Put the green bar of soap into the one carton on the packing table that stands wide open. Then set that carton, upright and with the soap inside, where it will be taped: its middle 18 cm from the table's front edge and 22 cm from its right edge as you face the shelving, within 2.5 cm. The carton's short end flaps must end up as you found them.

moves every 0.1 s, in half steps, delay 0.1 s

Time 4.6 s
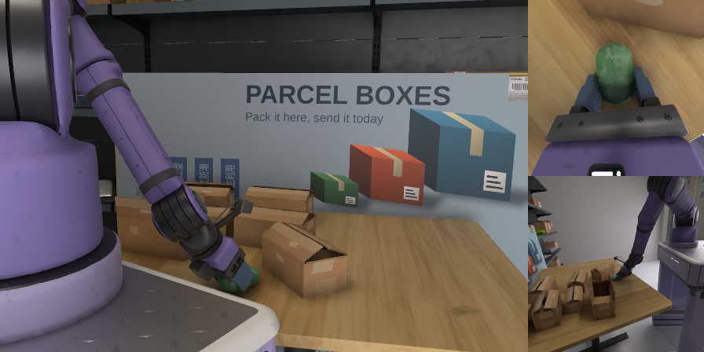C511 R486592467543577548575499433052e411466457

R499498499500500500490
hold
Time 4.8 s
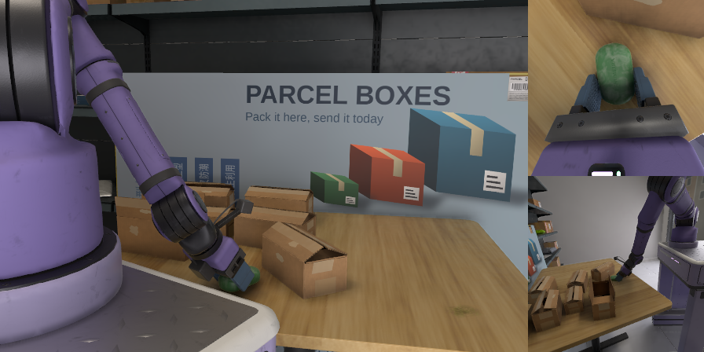C511 R486592467543577547574499433052e411466457

hold
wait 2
R500476500e498478493
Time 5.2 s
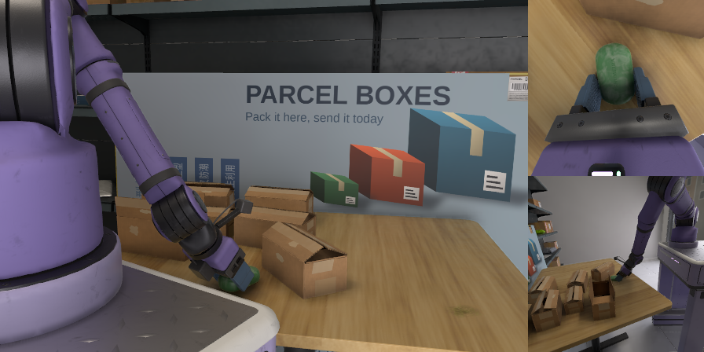C511 R486592467543577548575499433052e411466457

R497452503497496500500e499452486
R488432511490480499500e503424476
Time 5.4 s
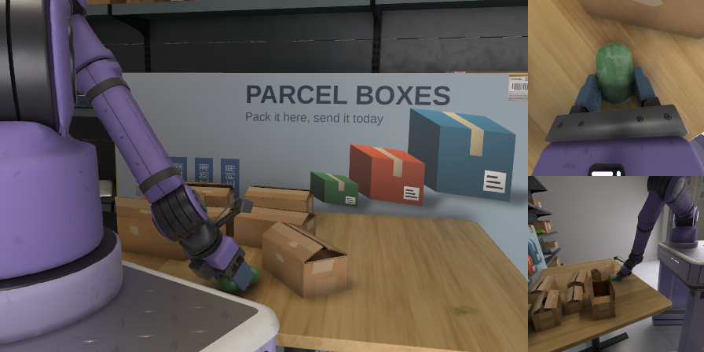C511 R486589468543577547575499434052e410461456

R479422521484462497500e508408467
R475416526480452495500e515398460
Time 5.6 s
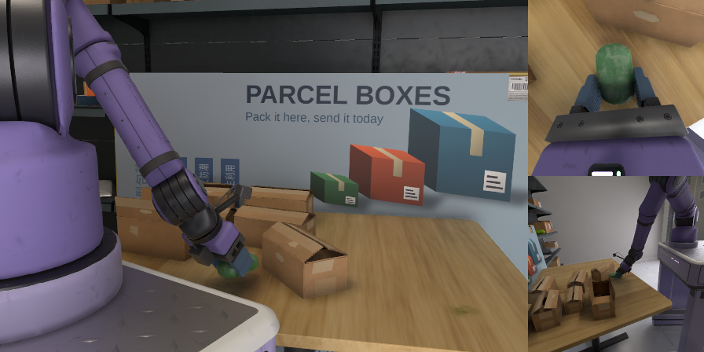C511 R485583469540578548579497439052e411457454

R475420528479450497500e524396455
R473422530479448497500
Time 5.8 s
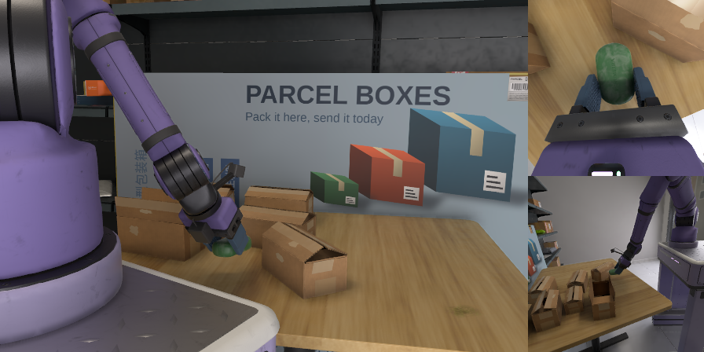C511 R482574472533581548588491454052e412445450

R469428531477448496500
R465436536477448496500
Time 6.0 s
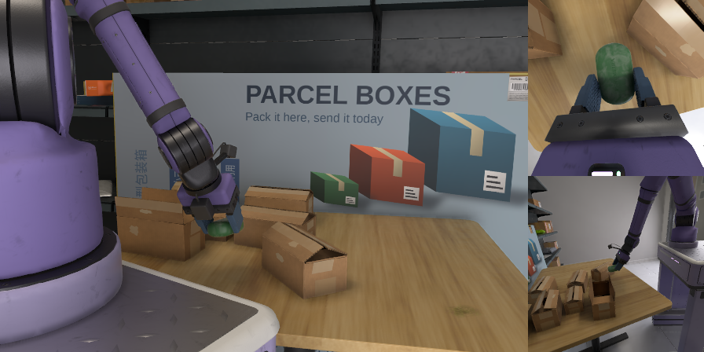C511 R479566475525585547596487473052e416434444

R463448539479450497500
R467462537481458497500
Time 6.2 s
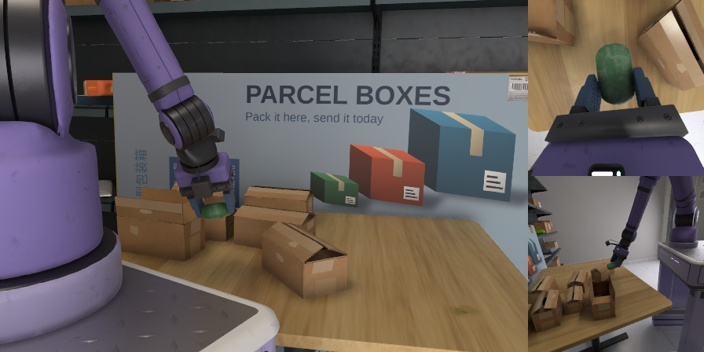C511 R474558480516589542599483499052e425419436

R472474531486466498500
R472482529487470499500e581470478
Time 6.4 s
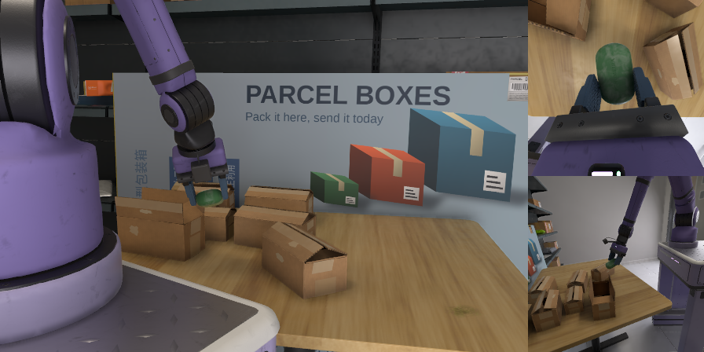C511 R472555483512591539598482512052e429417434

R474488520487474499500e595478480
R481492515490480499500e604486483
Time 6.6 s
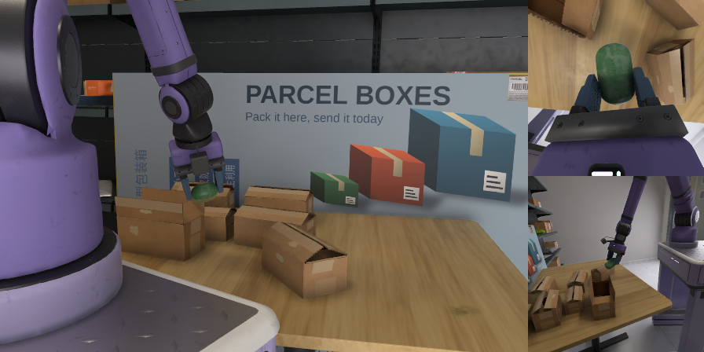C511 R469553486508593536595482524052e438413432

R490492518497486500500e563496492
R490494518499488499500
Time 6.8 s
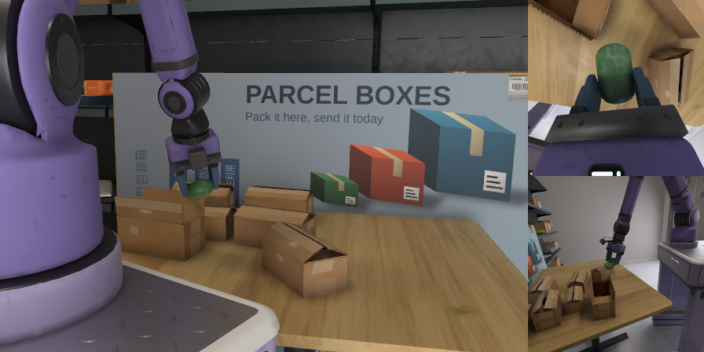C511 R467552489506594533593482533052e451411430

R485494514494488497500
R485492511493488499500e416514513
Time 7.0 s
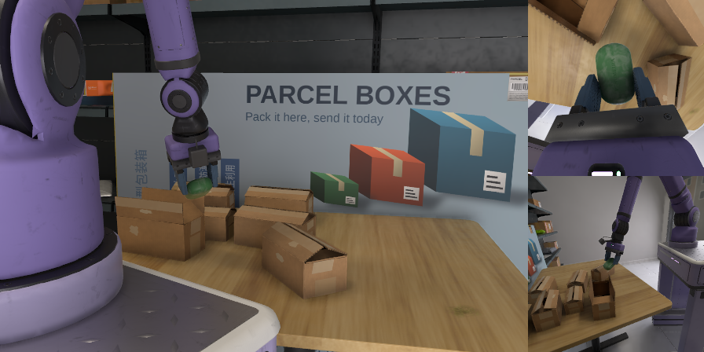C511 R466552490505594533591482536052e448412431

R485492511493488499500e451510507
R491494510496488499500e466510508
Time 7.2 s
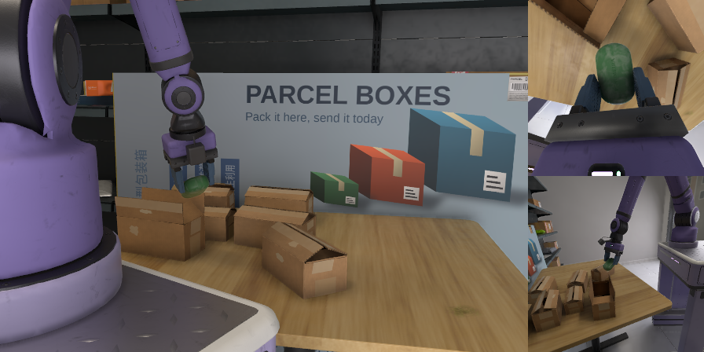C511 R464551492504595530590483541052e438413432

R484496515494484497500e459514509
R469496534487470496500e437530519
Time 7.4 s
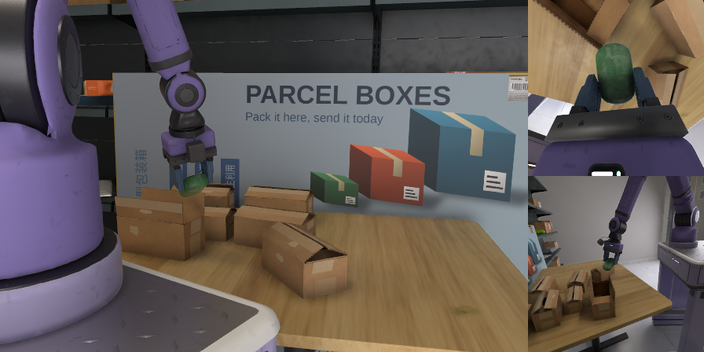C511 R463551493503596528588484545052e434414433

R452498554480456495500
R444500563478450494500
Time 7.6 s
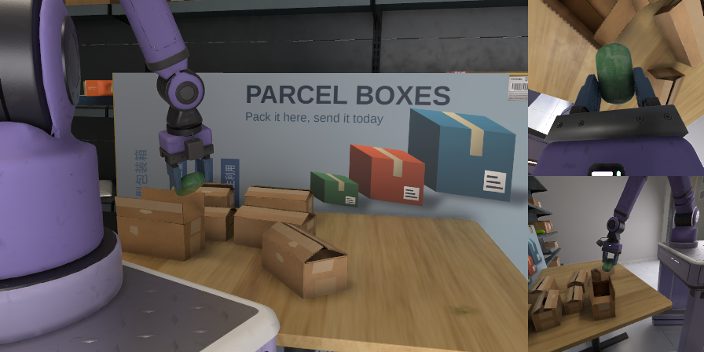C511 R460551497501597524582485555052e428417434

R446502564478448494500
R450502560480452495500
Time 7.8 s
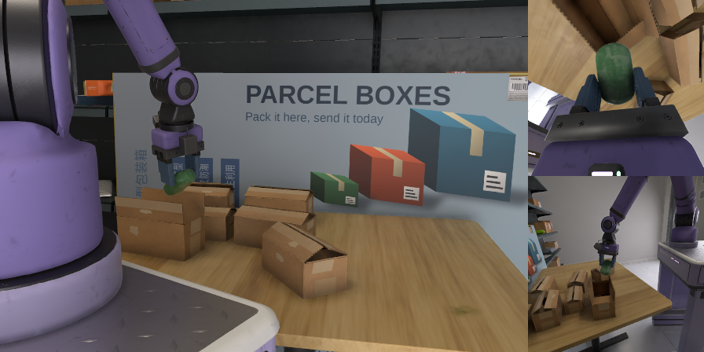C511 R454551504500599516569489571052e419423437

R452502557481456497500
R463500545486466498500
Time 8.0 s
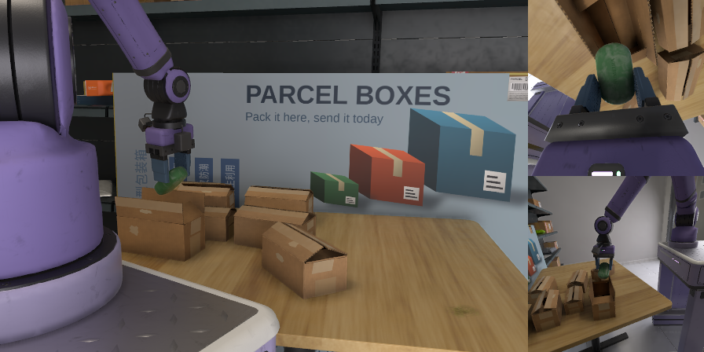C511 R448552510499600508555494583052e414429441

R476498530490478499500
R487498512496488499500
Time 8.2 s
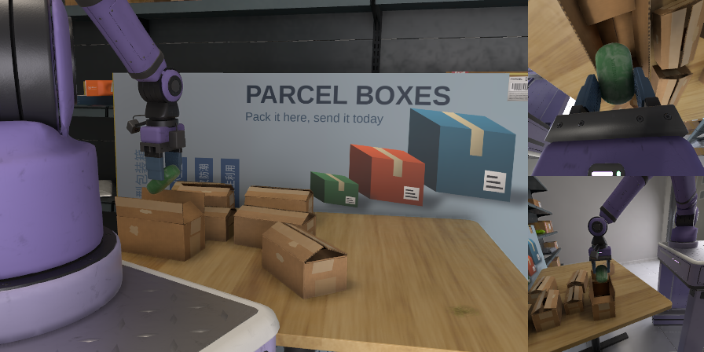C511 R443552516500600501541499591052e411435444

R496498502
hold
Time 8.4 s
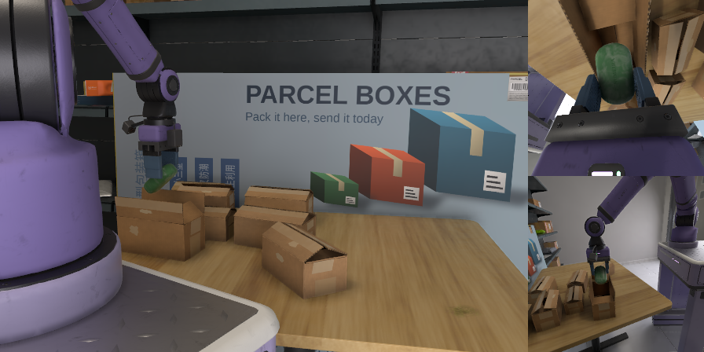C511 R442552518501600499538501593052e411436444

hold
hold
hold
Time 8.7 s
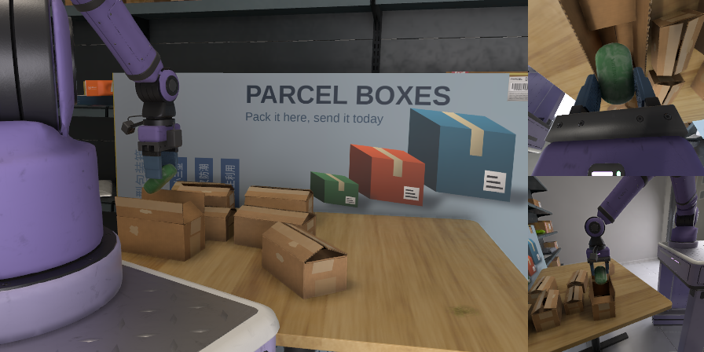C511 R442552518501600499538500593052e411436444

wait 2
R503522497501500501500
R504546498
R503560500
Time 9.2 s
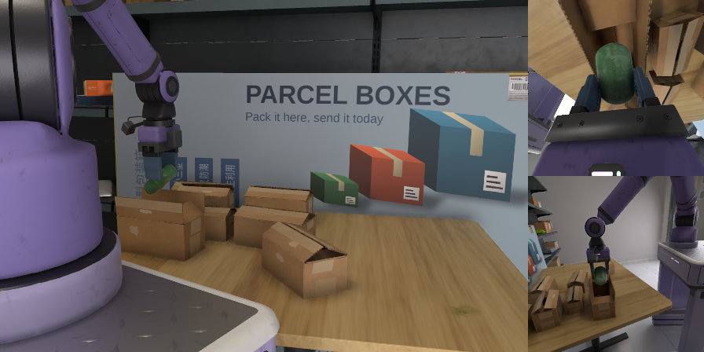C511 R442554518500600500538500593052e411437445

R501558501
R506542514
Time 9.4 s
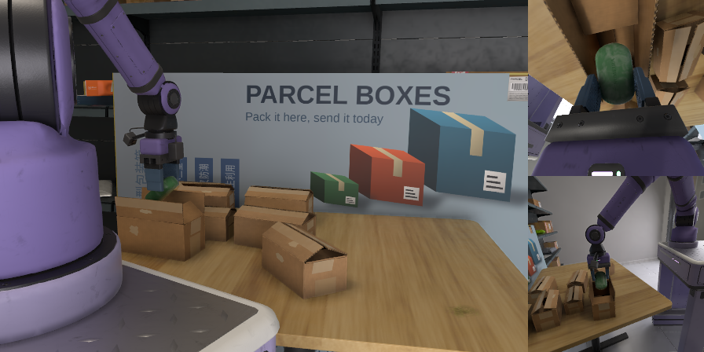C511 R442562518500600500538500593052e412443449

R511518521
R503502503
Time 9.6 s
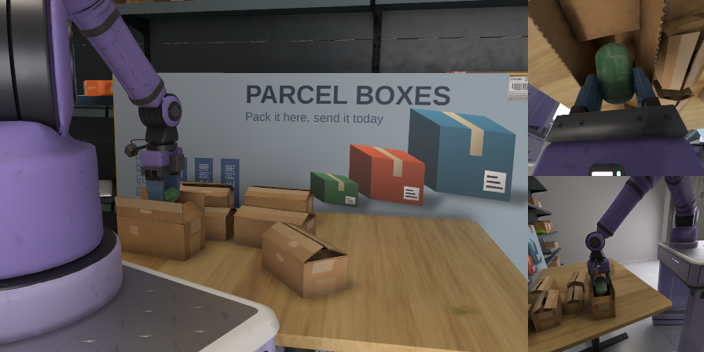C511 R443566519500600500538500593052e412445450

R492498476
R484496464
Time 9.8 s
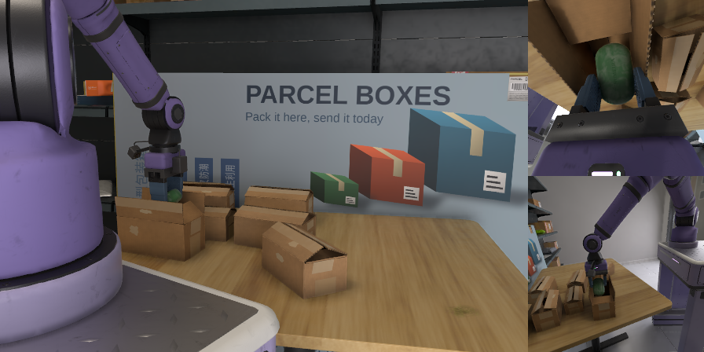C511 R443567520500600500538500593052e412446450

R487496467
R498498493
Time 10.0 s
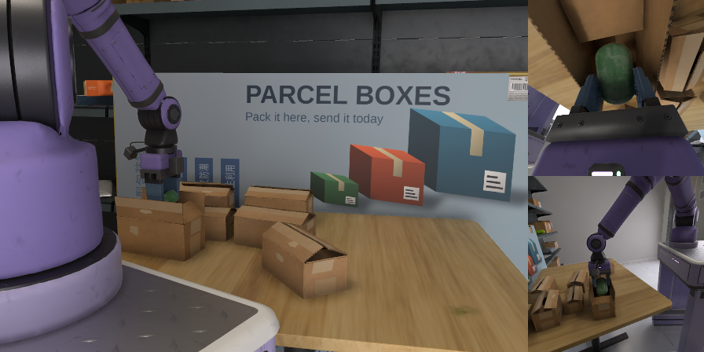C511 R442567517500600500538500593052e411444449

R508500518
R509500516
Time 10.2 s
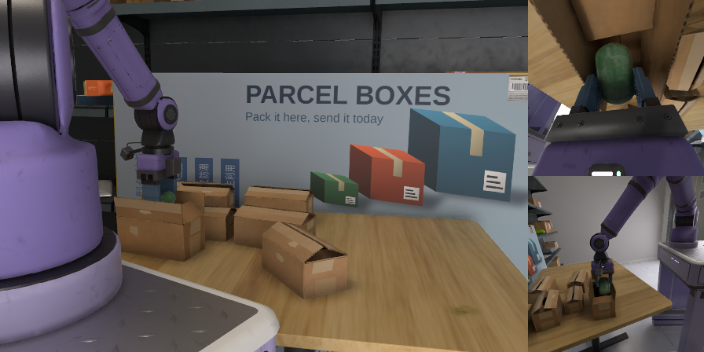C511 R442567516500600500538500593052e411445449

hold
hold
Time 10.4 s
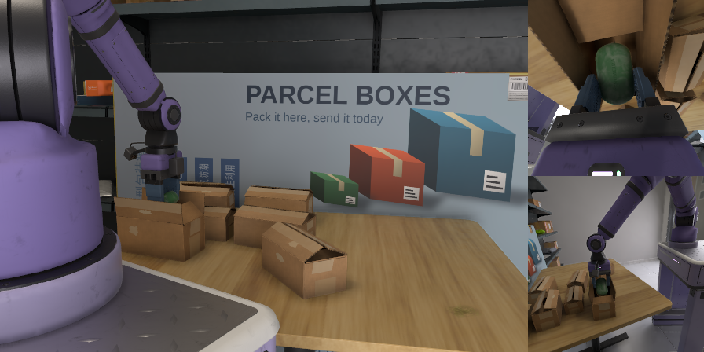C511 R443567518500600500538500593052e411445450

hold
R494518500
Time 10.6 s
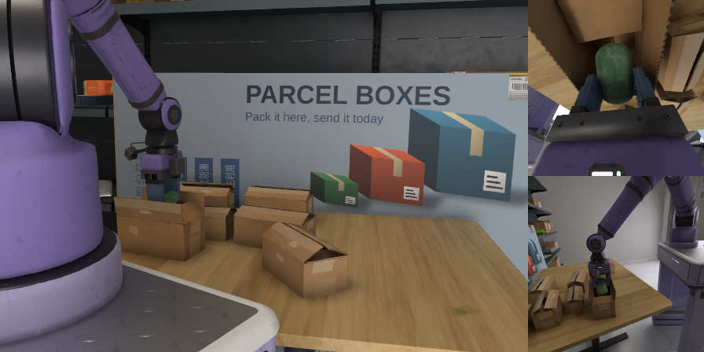C511 R443567518500600500538500593052e411445450

R490538502500502500500
R492550500
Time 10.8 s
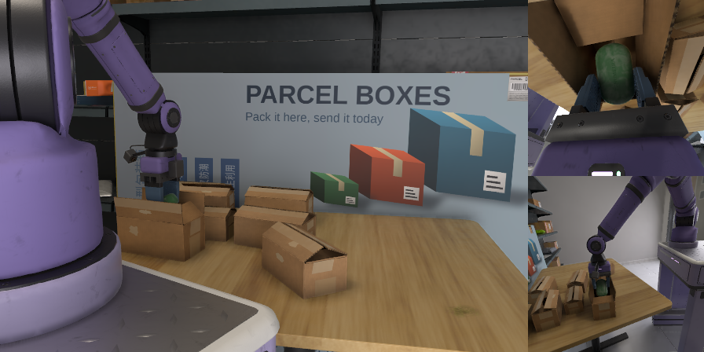C511 R442572518500600500538500592052e411449451

R494550500
R497546497501500501500e512530516
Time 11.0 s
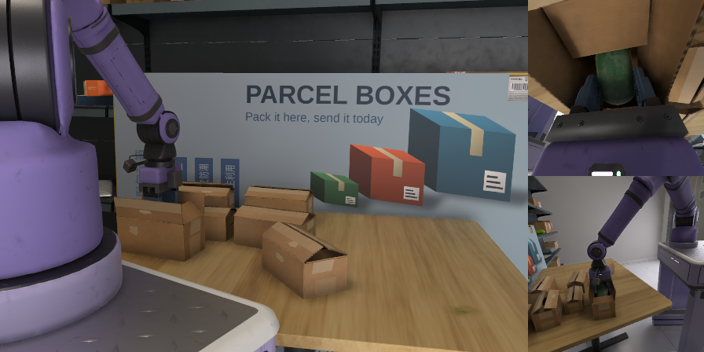C511 R441578519500600500539500592052e411453453

R498540496e512526513
R501532499e508524512
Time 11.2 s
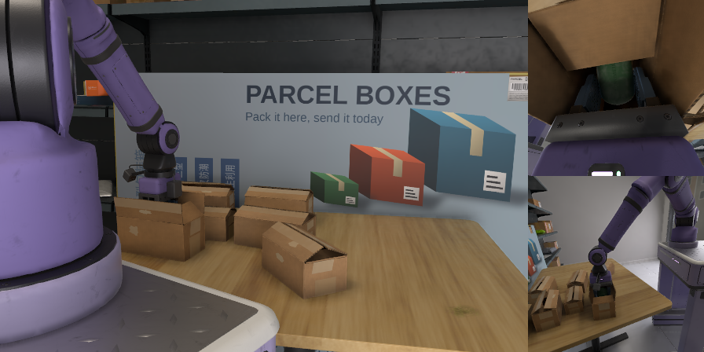C511 R441582518500600500539500592052e412455454

R499530499e505524510
R500518497
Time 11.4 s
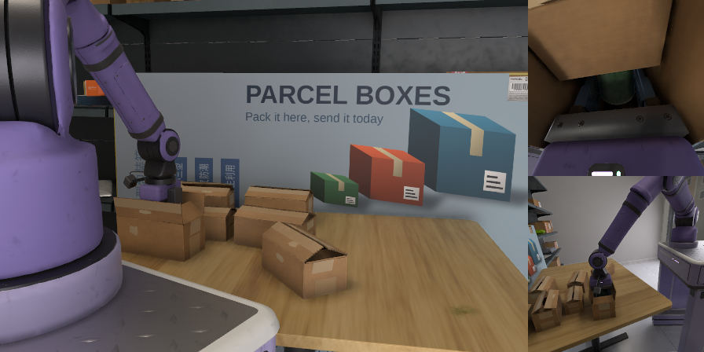C511 R441585518500600500539500592052e412457455

hold
hold
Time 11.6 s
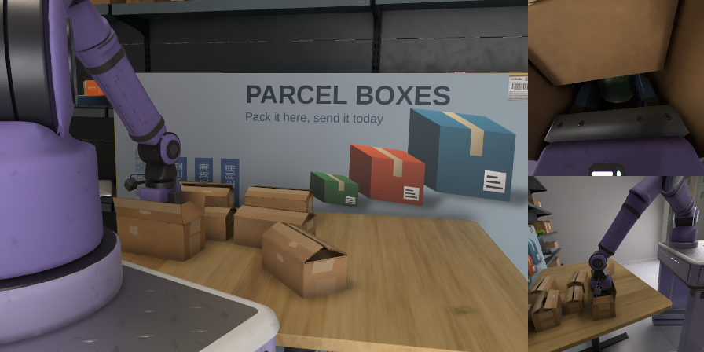C511 R441586518499600501539500592052e413458456

R497502497
hold
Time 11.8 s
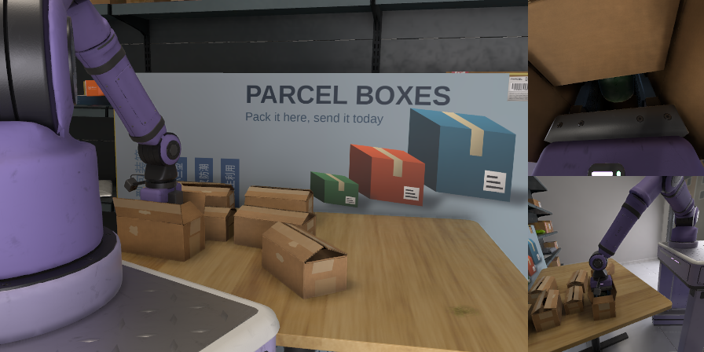C511 R441586518499600500539500592052e413459456

R497502497499500499510
R497502497499500499508
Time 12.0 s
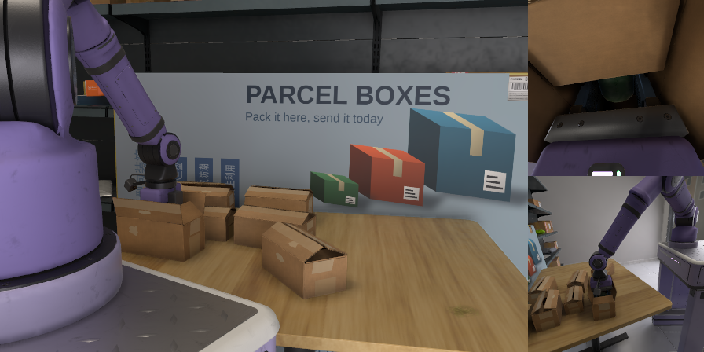C511 R441586518499600500539500592052e413459456

hold
hold
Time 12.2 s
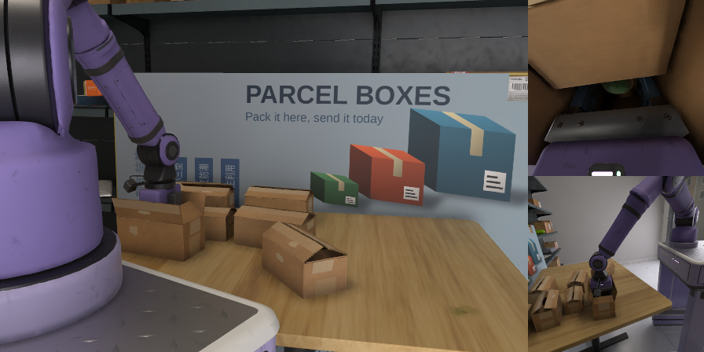C511 R441587518500600500539500592060e412459456

R501492499
R501474499
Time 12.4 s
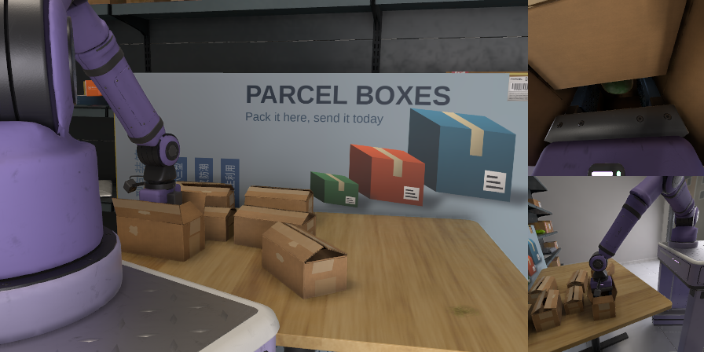C511 R441587518500600500539500592060e412459456

R500450497
R499426499
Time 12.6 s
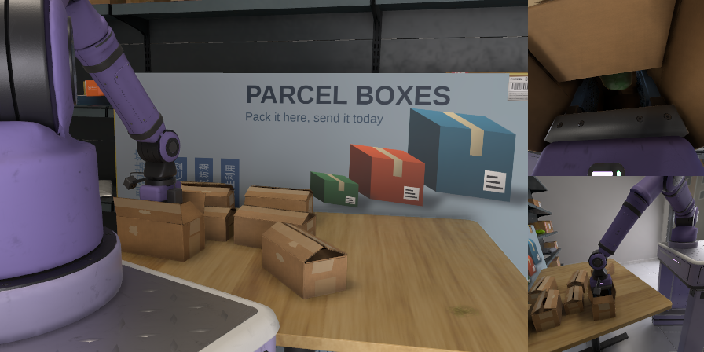C511 R441582518500600500539500592060e412456454

R500412500
R501404499e498436469
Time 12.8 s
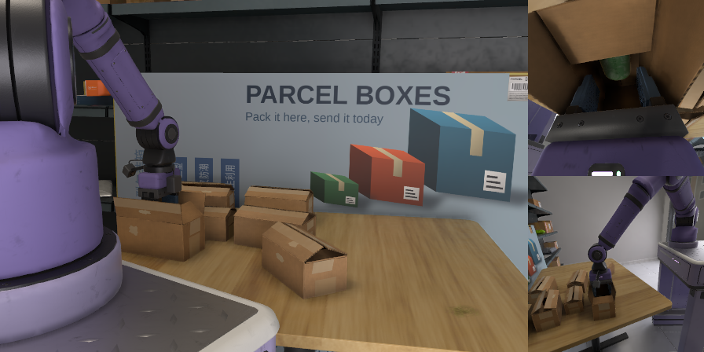C511 R441575518500600500539500592060e411453453

R495412490500500500492
R487440470
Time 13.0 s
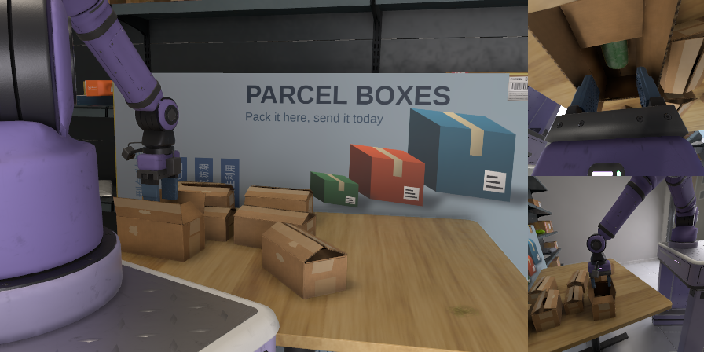C511 R441565518500600500539500592060e411446450

R479472452500500500487
R479492449
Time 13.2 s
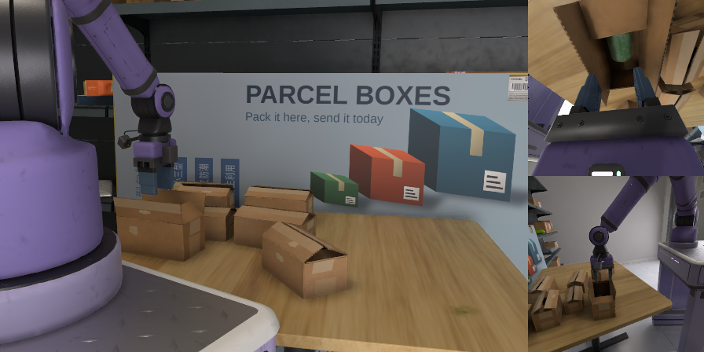C511 R439560514500600500539500592046e409440446

R482502457
R489502477
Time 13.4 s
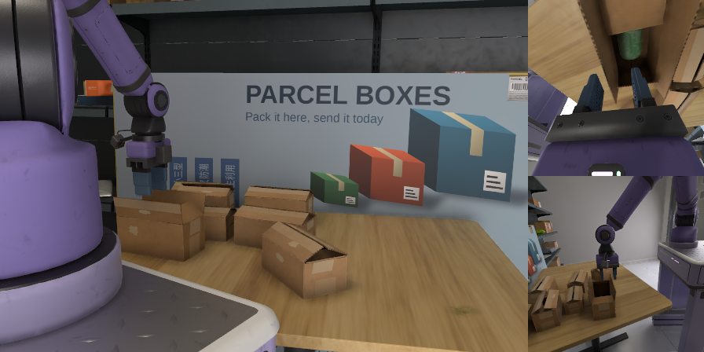C511 R436560508500600500539500592046e407435442

hold
hold
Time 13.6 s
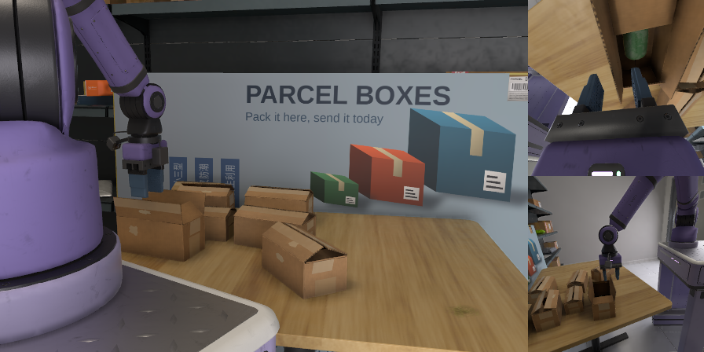C511 R436560507500600500539500592046e407435442

R501522499
R503544500
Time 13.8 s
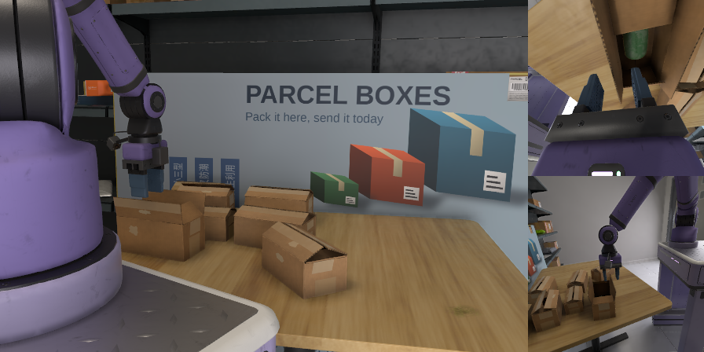C511 R436562507500600500539500592046e407436443

R503556500
R501556501e513538525
